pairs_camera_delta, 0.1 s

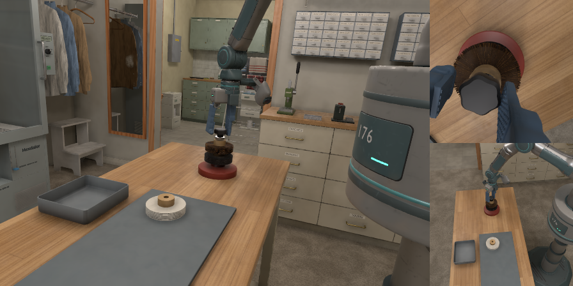R 39 -40 1032, -7 96 27, 93 -3 36, 51. Base. Camera 1202, 7 -96 -26

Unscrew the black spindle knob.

position x=+1 y=+1 z=-3 rotation rx=-0.5 ry=+6.7 rz=+1.8 | base forward=+0 left=+0 turn_left=+0.0
